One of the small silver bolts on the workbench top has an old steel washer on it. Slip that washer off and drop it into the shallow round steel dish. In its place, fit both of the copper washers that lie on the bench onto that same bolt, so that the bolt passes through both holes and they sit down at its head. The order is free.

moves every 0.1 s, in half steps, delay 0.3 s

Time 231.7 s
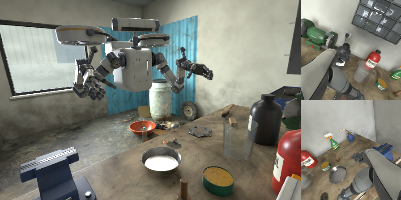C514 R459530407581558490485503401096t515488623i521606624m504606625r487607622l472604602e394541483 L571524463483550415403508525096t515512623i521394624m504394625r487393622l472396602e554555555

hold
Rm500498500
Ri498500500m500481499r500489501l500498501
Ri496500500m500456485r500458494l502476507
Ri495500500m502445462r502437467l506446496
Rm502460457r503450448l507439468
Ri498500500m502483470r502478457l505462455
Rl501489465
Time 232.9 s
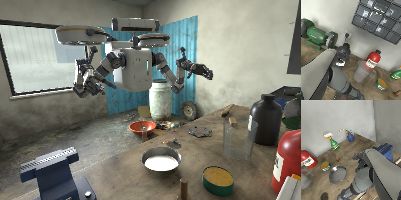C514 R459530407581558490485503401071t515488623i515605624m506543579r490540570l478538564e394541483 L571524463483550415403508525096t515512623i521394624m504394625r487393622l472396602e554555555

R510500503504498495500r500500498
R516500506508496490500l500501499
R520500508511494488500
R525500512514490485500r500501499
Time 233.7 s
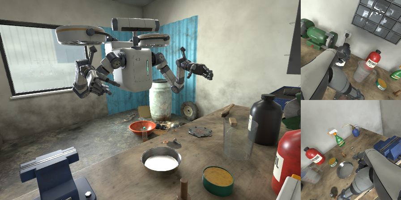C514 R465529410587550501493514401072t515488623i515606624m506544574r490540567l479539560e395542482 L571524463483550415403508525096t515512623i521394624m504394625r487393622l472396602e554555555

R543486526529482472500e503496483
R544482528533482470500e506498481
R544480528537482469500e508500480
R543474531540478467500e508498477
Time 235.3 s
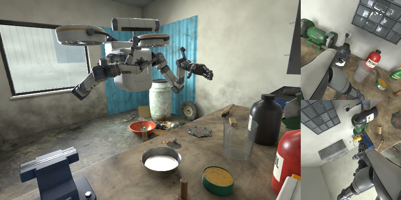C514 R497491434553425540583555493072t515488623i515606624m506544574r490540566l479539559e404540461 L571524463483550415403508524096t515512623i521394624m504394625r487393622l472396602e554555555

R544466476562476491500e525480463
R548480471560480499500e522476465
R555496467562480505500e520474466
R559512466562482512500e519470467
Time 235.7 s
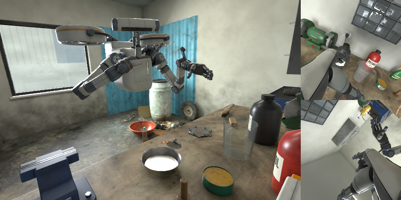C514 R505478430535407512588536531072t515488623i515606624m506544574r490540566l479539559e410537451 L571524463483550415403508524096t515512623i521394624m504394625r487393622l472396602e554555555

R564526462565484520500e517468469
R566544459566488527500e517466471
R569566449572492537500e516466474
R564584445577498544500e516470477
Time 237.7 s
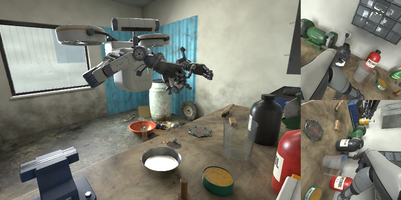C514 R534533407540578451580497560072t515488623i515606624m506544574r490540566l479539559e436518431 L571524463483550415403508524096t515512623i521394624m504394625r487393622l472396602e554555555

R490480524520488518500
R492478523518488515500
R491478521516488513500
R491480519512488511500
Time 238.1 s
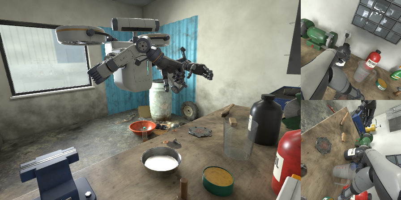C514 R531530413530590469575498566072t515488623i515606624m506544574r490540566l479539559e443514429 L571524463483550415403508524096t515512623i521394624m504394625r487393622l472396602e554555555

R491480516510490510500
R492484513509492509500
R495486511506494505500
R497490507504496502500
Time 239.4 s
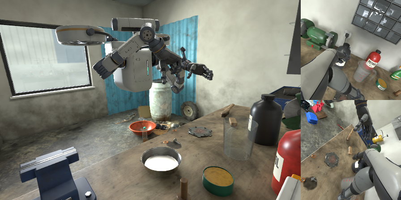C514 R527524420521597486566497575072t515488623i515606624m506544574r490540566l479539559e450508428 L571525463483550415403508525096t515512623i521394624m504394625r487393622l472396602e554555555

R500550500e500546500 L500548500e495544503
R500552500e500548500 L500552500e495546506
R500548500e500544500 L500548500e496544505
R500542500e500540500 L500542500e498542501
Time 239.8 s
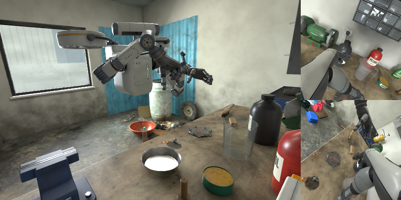C514 R527531420520597486566497575072t515488623i515606624m506544574r490540566l479539559e450514428 L571532463483550415403508525096t515512623i521394624m504394625r487393622l472396602e554562555

R500540500e503540500 L500540500e500540497
R500538500e503538500 L500538500e502540499
R500542500e503540500 L500542500e500542500
R500540500e503538500 L500540500e502540499
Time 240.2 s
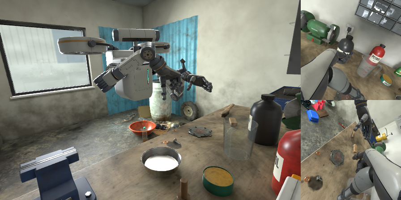C514 R527542420520597486566497575072t515488623i515606624m506544574r490540566l479539559e449524428 L571543463483550415403508525096t515512623i521394624m504394625r487393622l472396602e553572556

R500540500e503540500 L500540500e500540500
R500538500e503538500 L500538500e502538499
R500540500e502538499 L500540500e500542500
R500540500e502538499 L500540500e500540500
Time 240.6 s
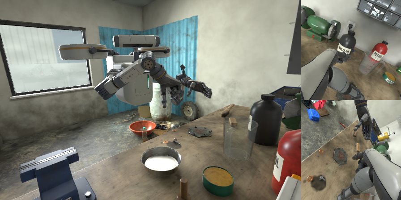C514 R527550420520597486566497575072t515488623i515606624m506544574r490540566l479539559e450533428 L571551463483550415403508524096t515512623i521394624m504394625r487393622l472396602e553580556

R500540500e502538499 L500540500e500540500
R500540500e503540500 L500540500e502540499
R500538500e503538500 L500540500e502540499
R500542500e502540499 L500542500e500542500
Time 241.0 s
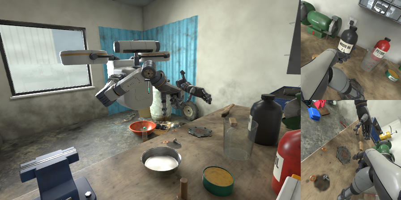C514 R527559420520597486566497575072t515488623i515606624m506544574r490540566l479539559e450541428 L571560463483550415403508525096t515512623i521394624m504394625r487393622l472396602e553589556

R500542500e500542500 L500542500e500542500
R500540500e502540499 L500540500e502542499
R500534500e504536499 L500532500e505538494
R500524500e504530499 L500524500e506532491
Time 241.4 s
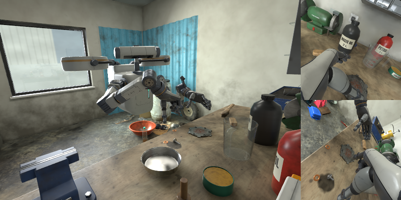C514 R527568420520597486566497575072t515488623i515606624m506544574r490540566l479539559e450550428 L571569463483550415403508525096t515512623i521394624m504394625r487393622l472396602e553598556

R500512500 L500512500e504518495
hold
hold
R502508499502500503500t500505501i500495501
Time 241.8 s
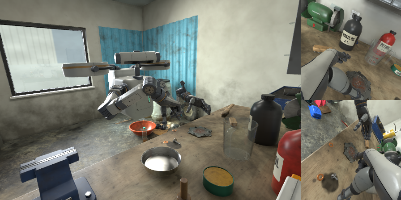C514 R527574420521597486566497575072t515488623i515606624m506544574r490540566l479539559e450558428 L571576463483550415403508525096t515512623i521394624m504394625r487393622l472396602e554606555

R505516497503500505500t500512501i500489501
R508524494505500507500t500513501i500486501
R509530491507500507500t500511498i500486493
R510532490507498507500t500510492i500487486
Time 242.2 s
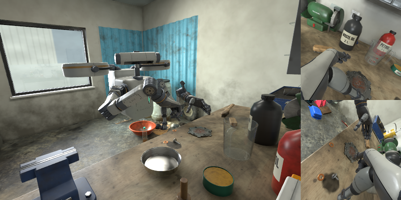C514 R527575420519597487566497575067t515491624i515602625m506544574r490540566l479539559e451559428 L571576463483550415403508525096t515512623i521394624m504394625r487393622l472396602e554607555

R510532490506500508500t500513484i500488483
R512534489507500510500t501510485i501490489
R510534490509500509500t501511490i501490496
R510534490507500507500t501511496i501488500
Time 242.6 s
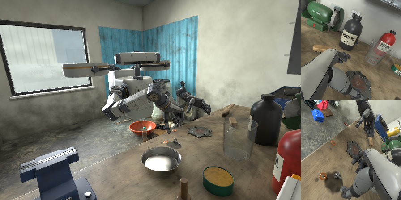C514 R529582418514599492566497575040t515508620i516581615m506544574r490540566l479539559e454560428 L571576463483550415403508524096t515512623i521394624m504394625r487393622l472396602e554607555

R510534490507500507500t501510498i501490500
R510532490507500510500t501509500i501495500
R510530490506500508500t501506500i501497500
R508522494503500505500t500504500i500498500
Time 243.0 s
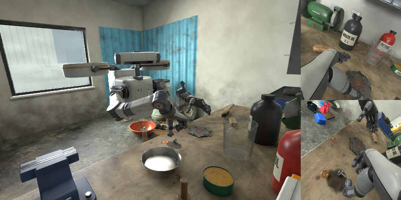C514 R531589416508600498566496575018t517522607i517568608m506544574r490540566l479539559e460561429 L571576463483550415403508524096t515512623i521394624m504394625r487393622l472396602e554607555

R505514497502500503500t499496499i500496499r500500499
R503506498t500502497i501492496m500500497r500500497l500500498
Rt500500499i500499499m501500500r500500499l501500500
R500500500500500500500t501506499i501497499m500500499r500500499l501500499
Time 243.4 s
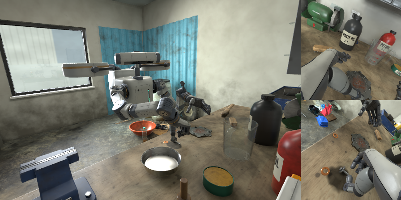C514 R533595415502600502566497575009t517530607i518563608m506543574r490540566l479539559e467560431 L571576463483550415403508524096t515512623i521394624m504394625r487393622l472396602e554607555

Rt500501502i499504502m500500502r500500502l500500501
Rr500500501
R504502502t500499501
R506506505
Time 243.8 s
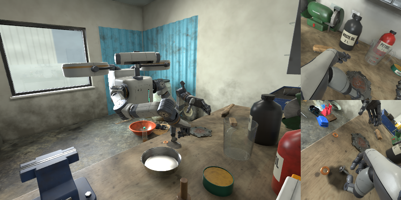C514 R533595415502600502566497575005t518531605i519559606m506543573r490540565l479539558e468560432 L571576463483550415403508525096t515512623i521394624m504394625r487393622l472396602e554607555

R507508507
R506508505
R505508504
R502510503
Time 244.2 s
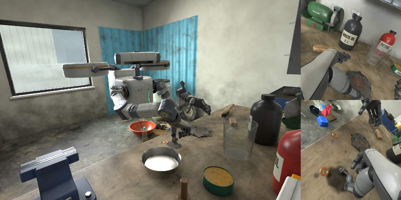C514 R534596415502600502566497575007t517531606i518563608m506543574r490540566l478539559e468560432 L571576463483550415403508525096t515512623i521394624m504394625r487393622l472396602e554607555

R501512502
R500512500
R500510500
R500510500
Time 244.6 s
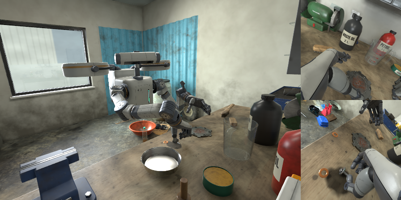C514 R535598416502600502566497575007t517531606i518563608m506543574r490540566l478539559e468562432 L571576463483550415403508525096t515512623i521394624m504394625r487393622l472396602e554607555

R500512500
R500512500
R500512500
R500512500
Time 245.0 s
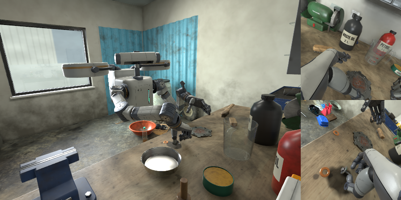C514 R535600416502600502566497575007t517531606i518563608m506543574r490540566l478539559e468563432 L571576463483550415403508525096t515512623i521394624m504394625r487393622l472396602e554607555

R500510500
R500500500
hold
hold
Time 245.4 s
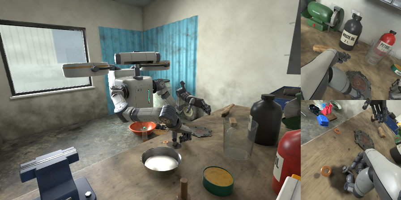C514 R535602416502600502566497575007t518531606i518563607m506543574r490540566l478539559e468564432 L571576463483550415403508525096t515512623i521394624m504394625r487393622l472396602e554607555

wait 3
Rt500505500i501495500
hold
Ri501495500
R500502500i500495500
Ri500495500
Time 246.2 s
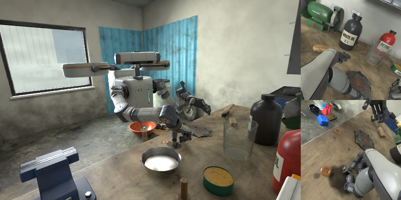C514 R535602416502600502566497575006t518532606i518562608m506543574r490540566l478539559e468564432 L571576463483550415403508525096t515512623i521394624m504394625r487393622l472396602e554607555

R500504500t500501500i500495500
Rt500502500i501496500
Rt500499500i500499500
Rt500502499i500498499m500500498r500500499l501500499
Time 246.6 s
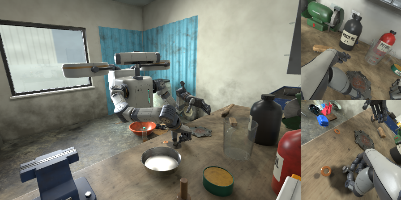C514 R535602416502600502566497575000t518536606i519555608m506543574r490540566l478539559e468564432 L571576463483550415403508525096t515512623i521394624m504394625r487393622l472396602e554607555

R499502498t500503498i500498498m500500497r500500497l501500497
Rt501504498i501497498m500500497
R500502500m500500497r500500497
Rm500500497r500500497l500500498
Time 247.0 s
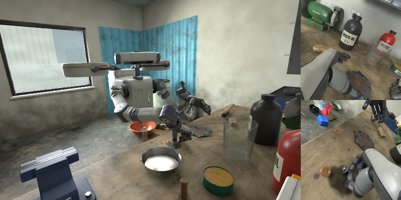C514 R535602417502600503566497575000t517536606i519553608m506543574r490540566l478539559e468564432 L571576463483550415403508525096t515512623i521394624m504394625r487393622l472396602e554607555

R500502500t500503499i500497499m500500497l500500498
Rm500500497r500500497l500501498
Rm500500497l500501498
hold
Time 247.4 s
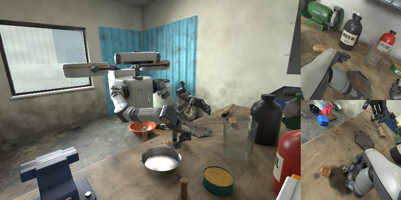C514 R535602416502600502566497575000t518537605i520553607m506543570r490540562l479540556e468564432 L571576463483550415403508525096t515512623i521394624m504394625r487393622l472396602e554607555

R500498500m500501498r500501499l500501498
R500492500
R500484500499502498500
R501482502495508496500m500500499r500501499
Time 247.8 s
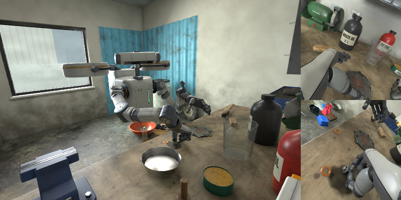C514 R535602416502600503566497575000t518537605i519553607m507544566r490540559l478541553e468564432 L571576463483550415403508525096t515512623i521394624m504394625r487393622l472396602e554607555

R502486503488514494500
R502490506483520493500
R501490509479524491500
R501490512478526489500
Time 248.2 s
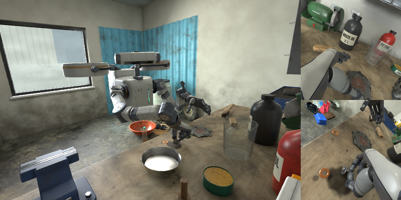C514 R535599417504600500569498572000t518537606i519553607m507544565r490541558l478541552e466564432 L571576463483550415403508525096t515512623i521394624m504394625r487393622l472396602e554607555

R501490512478524489500
R504492512478524489500
R504492512479526488500
R501494509479526488500
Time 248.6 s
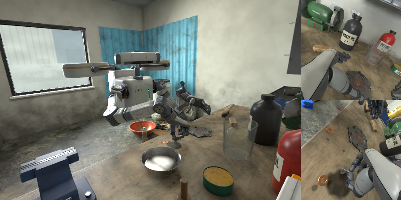C514 R536597418509598483581503559000t518537605i519553608m507544564r490542558l478541552e455568430 L571576463483550415403508525096t515512623i521394624m504394625r487393622l472396602e554607555

R501496509478526489500
R503500508479524491500
R502500506479524491500
R502500506478524489500
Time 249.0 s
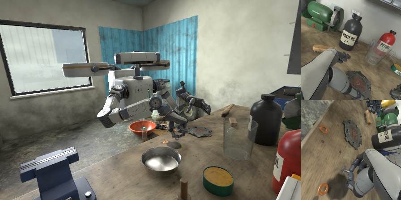C514 R536595419513593464591504542000t518537605i519553608m507544564r490542558l478541552e447569430 L571576463483550415403508525096t515512623i521394624m504394625r487393622l472396602e554607555

R500500507481522491500
R501500504485516493500
R502500503489510495500
R501500502496506498500
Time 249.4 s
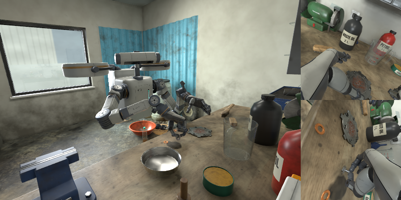C514 R537595420512585448597502524000t518537605i519553608m507544564r490542558l478541552e444571430 L571576463483550415403508525096t515512623i521394624m504394625r487393622l472396602e554607555

hold
R500500500500500500500
R500500500
hold
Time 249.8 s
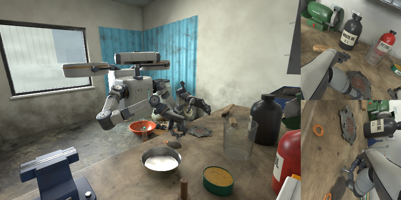C514 R537595421510581442598500517000t518537605i519553608m507544564r490542558l478541552e445573431 L571576463483550415403508525096t515512623i521394624m504394625r487393622l472396602e554607555

R500500503494500499500
R499500506486500498500
R499500508481500497500
R500500510475500496500e498504501
R499500513469500495500
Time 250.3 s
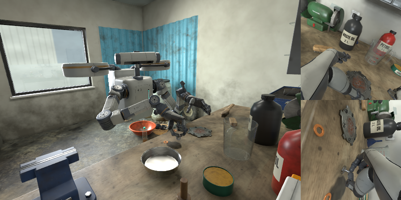C514 R537595421511579440598500517000t518537605i519553608m507544564r490542558l478541552e445573431 L571576463483550415403508525096t515512623i521394624m504394625r487393622l472396602e554607555

R499498513467500494500
R499500516468500493500i501496498r499501499
R500502514468500493500
R498502514467502494500
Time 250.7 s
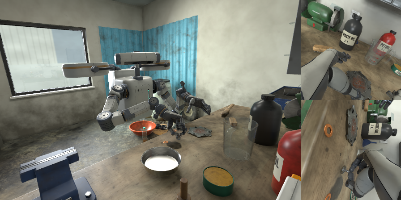C514 R537594423514565425598499517000t518537605i519553608m507544564r490542558l478541552e444575431 L571576463483550415403508525096t515512623i521394624m504394625r487393622l472396602e554607555

R498502514467502494500
R498502514467500494500
R498502514467500494500
R498502511469500495500
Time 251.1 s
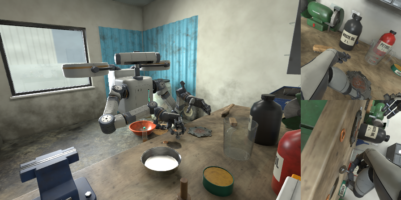C514 R536593425516544412599498517000t518537606i519553608m507544564r490542557l478541552e445579433 L571576463483550415403508525096t515512623i521394624m504394625r487393622l472396602e554607555

R500504510472500495500
R500502507481500497500
R499502506488500496500
hold
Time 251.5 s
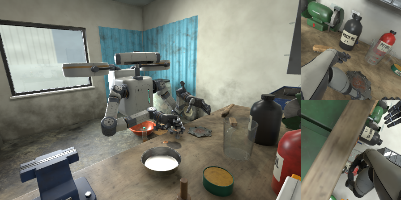C514 R536593428518522404598498518000t518537606i519553608m507544564r489542557l478541552e445584436 L571576463483550415403508525096t515512623i521394624m504394625r487393622l472396602e554607555

R498500501497500500500
hold
R500500500
hold
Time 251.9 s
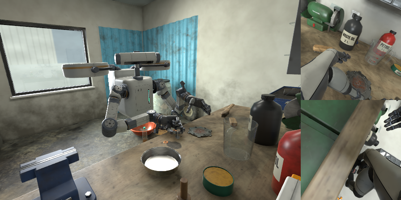C514 R536593429518514403598497518000t518537606i519553608m507544564r489542557l478541552e445586437 L571576463483550415403508525096t515512623i521394624m504394625r487393622l472396602e554607555

R500504500
R500506500
R500506500501500502500
R500506503
